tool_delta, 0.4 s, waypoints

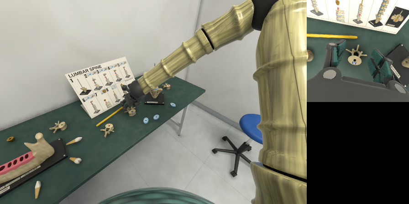R -152 484 557, -36 80 48, 80 0 61, 73. Base. Head -6 40. Camera 572, 0 65 76, 100 0 0

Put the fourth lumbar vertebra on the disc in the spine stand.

R466502538499500501500 B500500500
